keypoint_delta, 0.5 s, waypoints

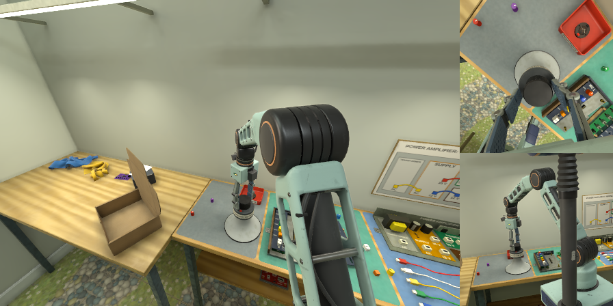R 57 509 538, 1 100 0, 75 0 67, 69. Camera 673, 0 47 88, 100 0 0

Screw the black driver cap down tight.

R501500500579499471424500529
